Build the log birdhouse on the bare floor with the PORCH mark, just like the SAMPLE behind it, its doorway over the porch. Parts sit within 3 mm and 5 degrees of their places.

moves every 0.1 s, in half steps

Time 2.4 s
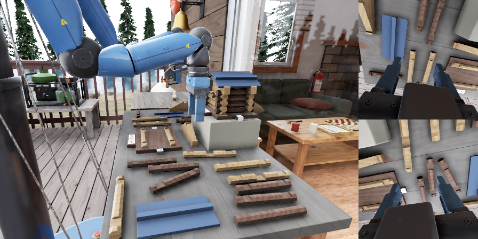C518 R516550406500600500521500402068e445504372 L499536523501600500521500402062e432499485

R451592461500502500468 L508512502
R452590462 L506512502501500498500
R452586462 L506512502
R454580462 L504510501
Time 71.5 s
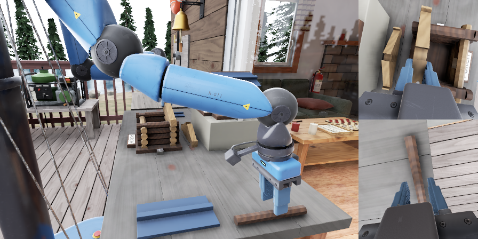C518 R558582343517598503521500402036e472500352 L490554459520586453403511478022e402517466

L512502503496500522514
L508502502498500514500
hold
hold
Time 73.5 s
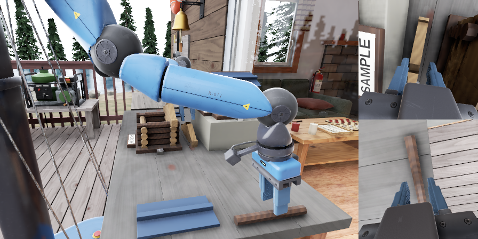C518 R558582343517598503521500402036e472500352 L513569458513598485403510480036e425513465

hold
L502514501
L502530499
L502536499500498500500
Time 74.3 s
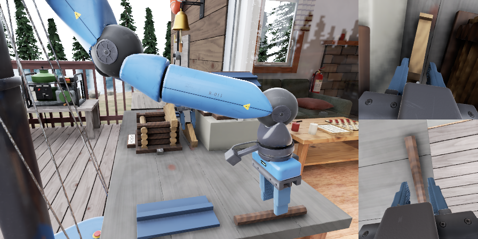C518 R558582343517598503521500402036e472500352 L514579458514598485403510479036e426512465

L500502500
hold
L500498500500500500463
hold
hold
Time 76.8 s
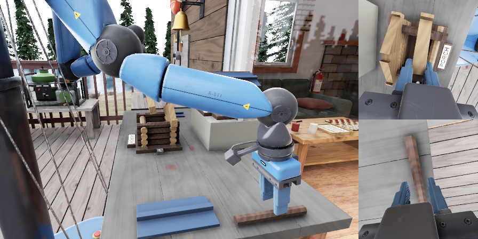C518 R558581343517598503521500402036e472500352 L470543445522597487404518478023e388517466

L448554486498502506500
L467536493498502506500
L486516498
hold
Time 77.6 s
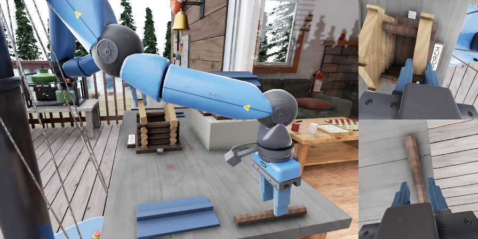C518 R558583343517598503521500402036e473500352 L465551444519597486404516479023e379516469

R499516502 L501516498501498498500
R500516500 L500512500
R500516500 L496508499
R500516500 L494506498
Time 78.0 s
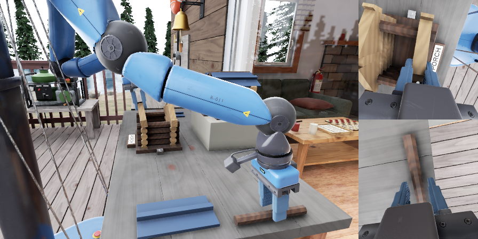C518 R558586343517599503521500402036e474498352 L464554443520597487404517478023e377516469

R498516499 L498504499498500506500
R498512499 L504504501496500513500
R500510500 L508504502497500520500
R502510501500500500464 L510504503496500522514
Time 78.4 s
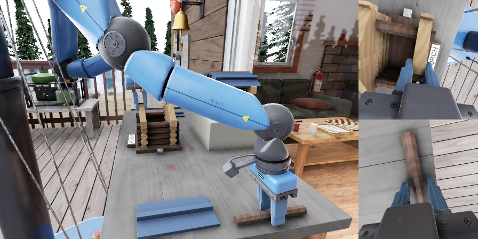C518 R558589343517598503521500402036e476497351 L465555444509598484403505478023e382517467

L508502502496500513500
L504502501
hold
hold
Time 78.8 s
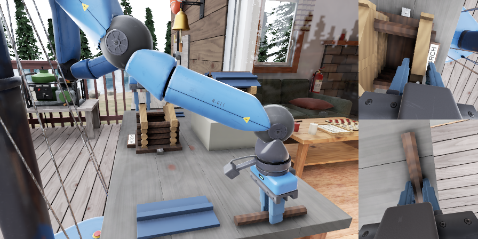C518 R558590343517598503521500402019e477496351 L466555444505598483403501478034e387517466

hold
R500496500 L500494500
R500478500 L500470500
R497458503 L501448502
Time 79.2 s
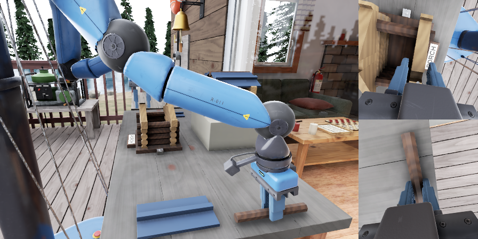C518 R558586344517598503521500402019e475498352 L466551444505598483403501478037e387517466

R480446526 L503450513499494498500
R460444553 L505464528500486494500
R447448572 L508480546500478494500
R440452581 L511494557497472495500
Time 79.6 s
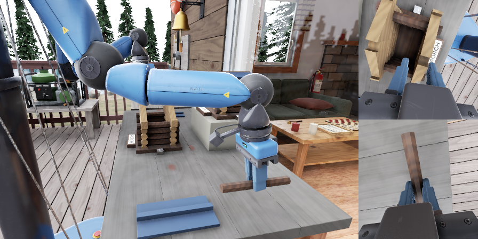C518 R551576353517598503521499402019e461507357 L467544450510598483405505468037e388517465

R438458582 L515504566497470497500
R437462584 L518512576499466498500
R438466587 L521520583501464498500
R438466587 L521526589500462500500
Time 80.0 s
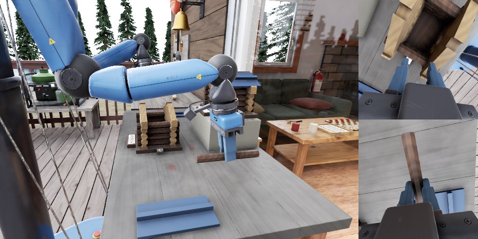C518 R535566374517598503521499402019e447513362 L472547468517597485418505442037e388517463

R437466586 L520530593500458500500
R434468588 L521536597500456500500
R436468588 L520540599499458502500
R436468588 L522542602501456502500
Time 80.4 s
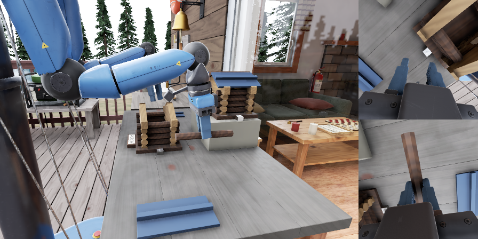C518 R521559393517598503521499402019e438516365 L476555490520597490441503419037e393518463

R436470588 L522542602501456502500
R436470588 L522544602499456502500
R436472588 L522544602499456502500
R436472588 L520544599501458502500
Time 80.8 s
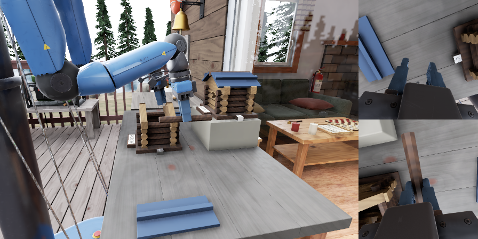C518 R507552412517598503521499402019e433516368 L481565512520598495471502404037e402517469

R436472588 L519544597501460502500
R436472588502500501500 L520544593499460502500
R435474590 L518540586499462502500
R435476590 L517536580499464502500
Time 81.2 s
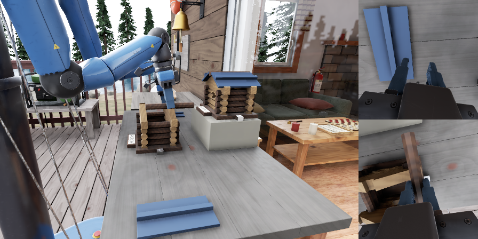C518 R493546431518598503521500402019e432516373 L484574532519598500500500400037e412515478

R435480590 L515534573499468502500
R438486587 L513530564501474502500
R449498571 L511522551501478502500
R463506552 L508516538500484500500
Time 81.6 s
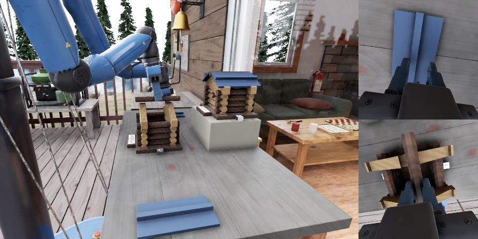C518 R481545448517598503521500402019e432514381 L487581545517598503519500402037e419512487

R479506530 L503508519500490500500
L501502504
hold
hold
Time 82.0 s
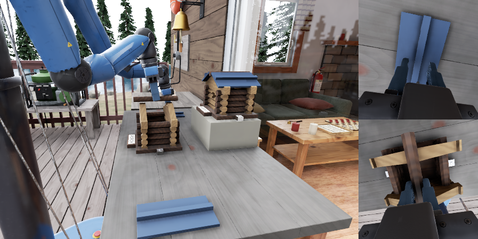C518 R479545450517598504521500402019e432514382 L487582546517598503522500402037e421511489

R500508500 L501508498
R499516502 L501518498
R499518502 L500522500
R500516500 L500522500
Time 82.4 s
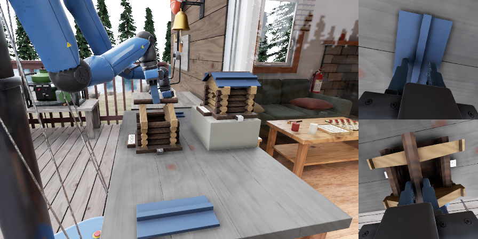C518 R479548451517598504521500402019e432514382 L487586546517598503521500402037e421511489

R501514498 L500518500
R501510498 L500512500
R500506500
hold
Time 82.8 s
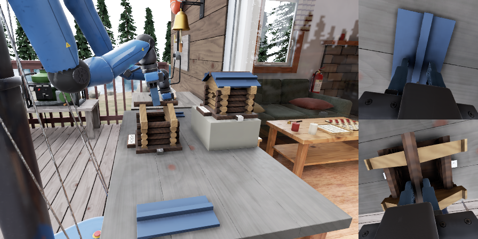C518 R479550450517598504521500402019e431514381 L487588546517598504521500402037e422510490

R500500500
R500500500500500500518 L500500500500500500463
hold
hold
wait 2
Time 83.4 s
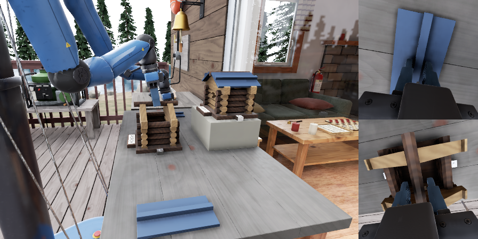C518 R479550450517598504521500402037e431514381 L487588546517598504521500402015e422510490

hold
R500496500 L500496500
R500480500 L500478500
R501464496 L499456498
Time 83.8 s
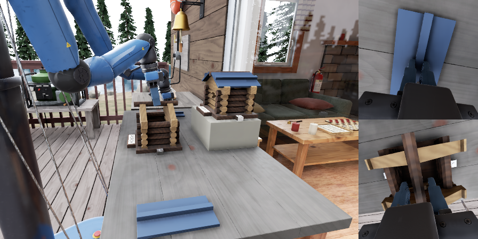C518 R479549450517599504521500402037e431514382 L487586546517598504521500402013e422510490

R503460480 L496450486498500499500
R507468460501500502500 L495452474496500499500
R512482441 L492456462494500498500
R517496426501500502500 L491458452492502498500
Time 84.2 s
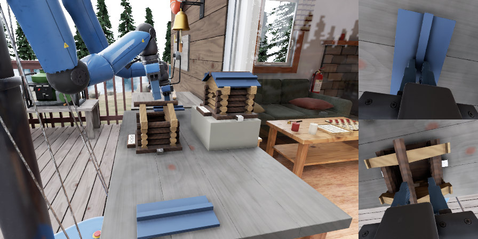C518 R481542443516599505521501402037e431515378 L486575541518598501522497402013e418513485

R520510414501500504500 L489462443490502499500
R520518406 L488464439488500499500
R522526400499500504500 L487466434488500499500
R522534398498500506500 L487466428488500497500
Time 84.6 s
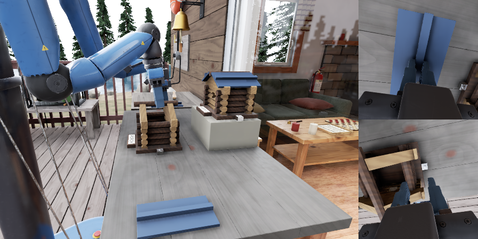C518 R485545425513599505521502402037e426517366 L484568530519598495521491403013e412515479

R522538398496500505500 L486468423487500496500
R522540398497500503500 L485468421484500498500
R522542398497500503500 L485470419484500498500
R520542400497500503500 L486470417485500496500
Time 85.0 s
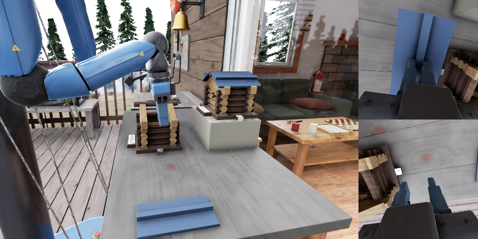C518 R491554400509600504522502402037e419518359 L480560511522596484521479404013e405517472

R520544400497500503500 L488472416485500496500
R522546400496500505500 L488472418484500498500
R522548400496500505500 L490472418484500498500
R521548402495500503500 L491474421485500496500
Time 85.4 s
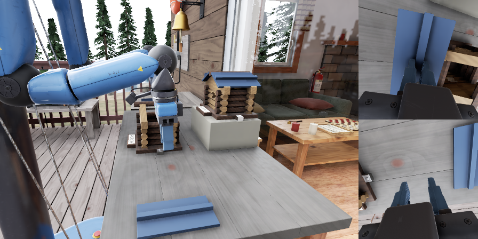C518 R495565378505600503522502402037e415518359 L478554492524593473520468407013e398518466

R521550402495500503500 L490476423487500496500
R521550402497500503500 L491476427486500498500
R521548404497500503500 L494478434486500498500
R519546408497500503500 L494482438487500496500
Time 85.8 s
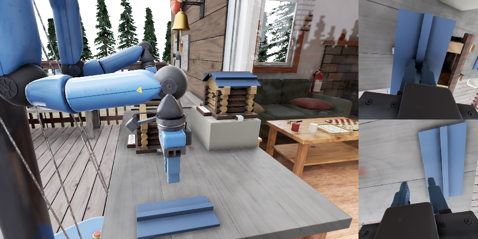C518 R499574359502600502522502402037e418518359 L476549478526590465520460410013e392518463

R518538422495500503500 L496488447488500497500
R512528441 L497492458492500500500
R507516469 L500496477
R503504490 L500498494498500499500
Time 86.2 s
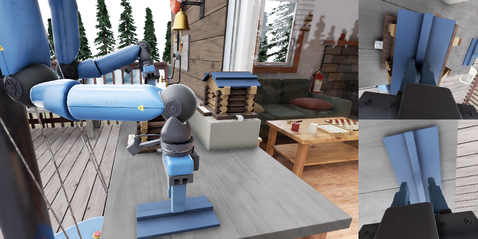C518 R502582344500600500522500402037e423518358 L475547467527587459520454413013e389517462

hold
R502498501500500500500
hold
R500500500
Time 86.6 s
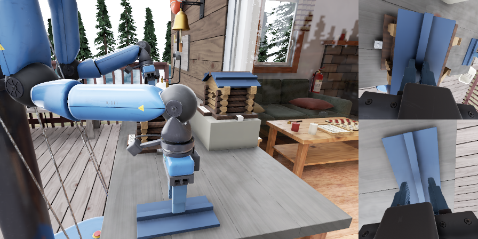C518 R502582343500600500522500402037e424518358 L475547467527587459519453414013e388517462

R500506500 L501502498
R499514502 L502508494
R499520502 L502514492
R500522500 L500514494
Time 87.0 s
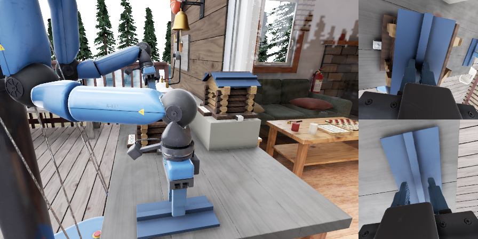C518 R502584344500600500522500402037e424518358 L476548466527587459520453414013e388517462

R500520500 L499514496
R498516499 L501512496
R498510499 L501508496
R500504500
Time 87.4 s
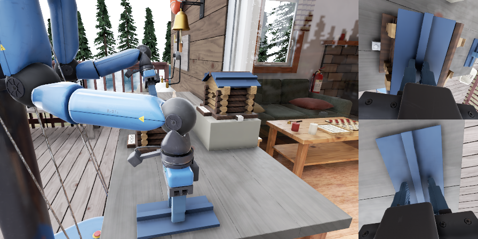C518 R502589344500600500522500402037e424518358 L476552465527587459519453414013e387517461

L500500500498500499500
hold
R500500500500500500463 L500500500500500500523
hold
hold
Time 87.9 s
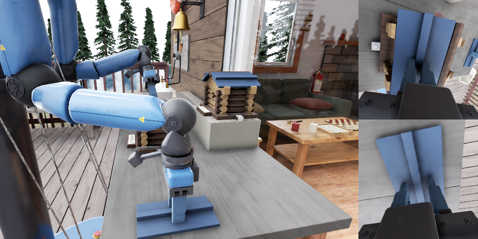C518 R502589344500600500522500402037e424518358 L476552465527587459519453414013e387517461

hold
hold
hold
hold
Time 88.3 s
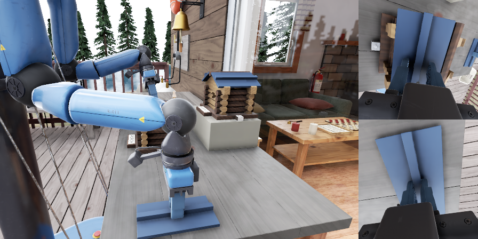C518 R502589344500600500522500402013e424518358 L476552465527587458519453414036e387517461

hold
R500486500 L498490506
R500466500 L497476512
R497452512502500501500 L497470520
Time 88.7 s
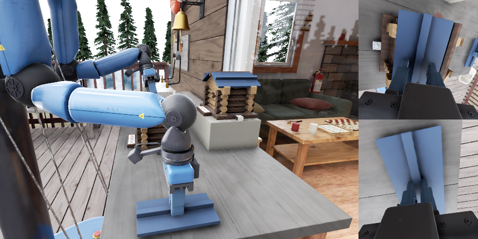C518 R502585344500600500522500402013e424518358 L476549466527587458519453414036e388517461

R491448533504500501500 L494476528
R487450554508500502500 L493484533502500501540
R484454572510500503500 L492492537502500501540
R482456586513500504500 L491498539502500501540
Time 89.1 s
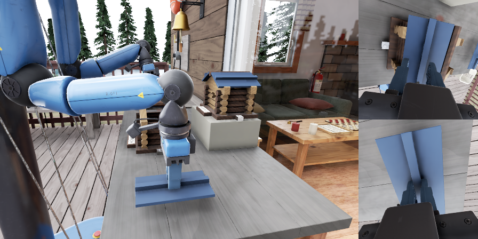C518 R500576352499600504522504402013e420518359 L474546472527587459519454414036e390518462

R479456596515500504500 L491502541501502502540
R478458602517500505500 L492504543503500503540
R477462606518500503500 L490508545504500501540
R476462609518500503500 L489512547504500501531
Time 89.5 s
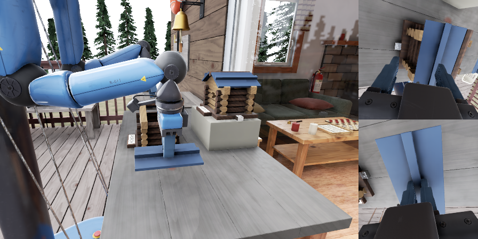C518 R495565376497599516521516404013e418518359 L472547483526588461520455413076e393518463

R476462609519500505500 L489512547
R478464610521500506500 L490514545503500503500
R478466610520500503500 L492516545
R478466610520500503500 L492514543504500501500
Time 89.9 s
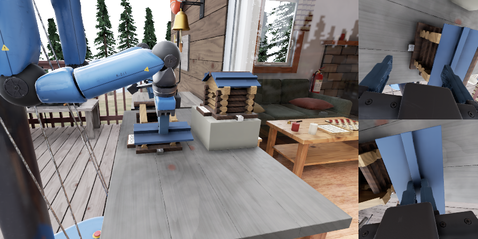C518 R489557400494596529521530407013e418518359 L470550493525589462520457412094e397518465

R478466608519500505500 L491514541
R480468602517500505500 L492514537501500502500
R479470596516500502500 L493512533503500503500
R482474586514500502500 L494510528
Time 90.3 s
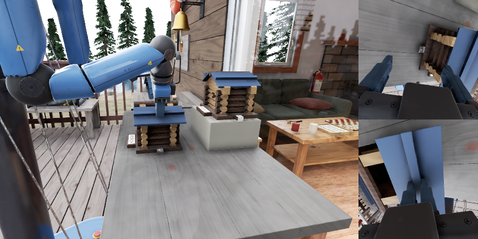C518 R485551423491591540520541411013e422518361 L468553502524590464520459411094e399518468

R486478573512500503500 L494508521
R490486549510500503500 L496504515
R496494522
hold
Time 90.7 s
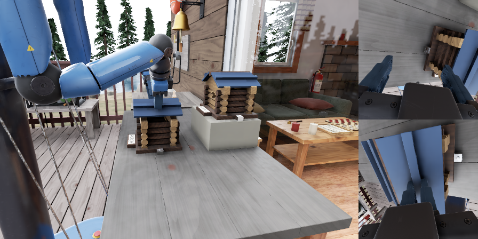C518 R482548434490588546519547414013e425517363 L467554505524590464521459411094e400518469

hold
hold
hold
R501506504
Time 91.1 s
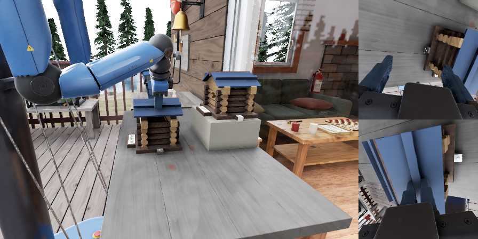C518 R482548434490588546519547414013e425517363 L467554505524590464521459411094e400518469

R500514508
R500516508
R498514506
R499512504
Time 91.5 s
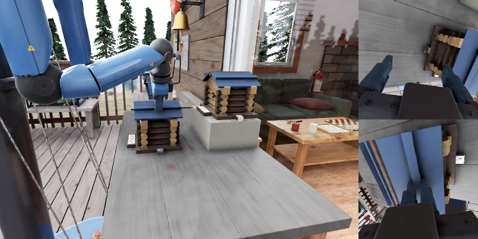C518 R482551435490588546519547414013e425517363 L467554505524590464521459411094e400518469

R499512502502500501523
hold
hold
hold
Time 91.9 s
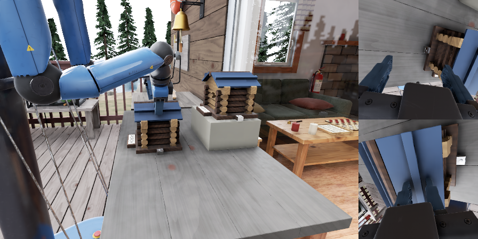C518 R482552436490588547519548414035e424517363 L467554505524590464521459411094e400518469

hold
hold
R500498500
R500484494
R503470480
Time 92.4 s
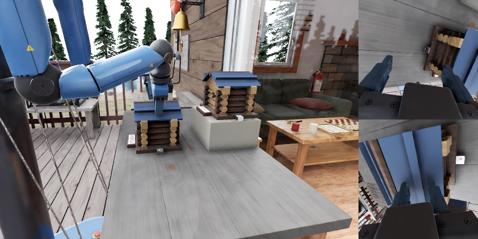C518 R482551435490588547519548414036e424517363 L467554505524590464521459411094e400518469

R508474455498500499500
R515482431496500499540
R518488412494500498540
R519494402494500498540
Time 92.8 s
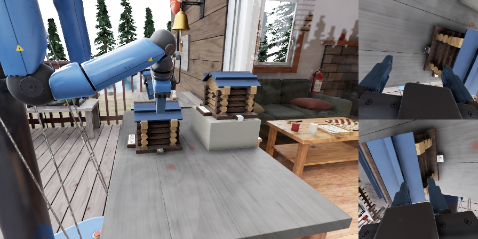C518 R485546421491589545519546413036e422518361 L467554505524590464521459411094e400518469

R520500400494500500540
R521502404492500500540
R519504418492500498537
R514504435494500498500
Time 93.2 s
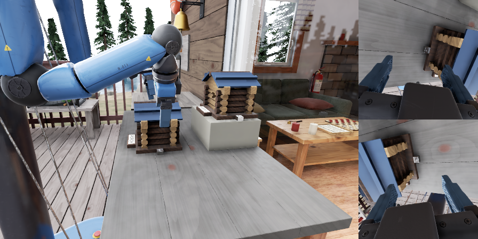C518 R490547399491591541520541411093e420518360 L467554505524590464521459411094e400518469

R508502463
hold
hold
hold
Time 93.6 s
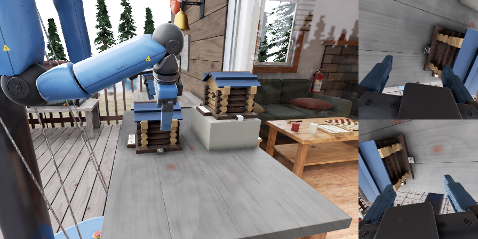C518 R491547396491591540520541411094e421518360 L467554505524590464521459411094e400518469

hold
hold
hold
hold
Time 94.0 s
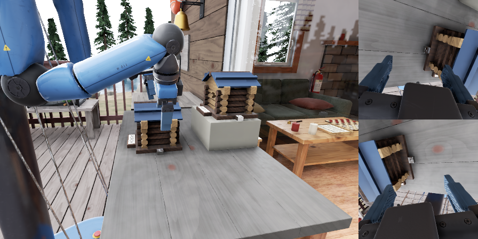C518 R491547396491591540520540411094e421518360 L467554505524590464521459411094e400518469

hold
hold
hold
hold
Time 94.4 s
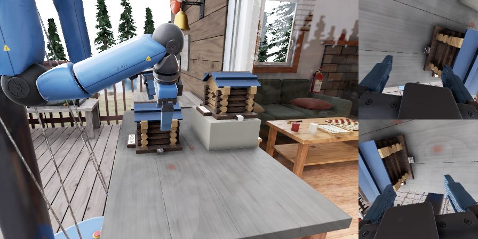C518 R491547396491591539520540411094e421518360 L467554505524590464521459411094e400518469

done
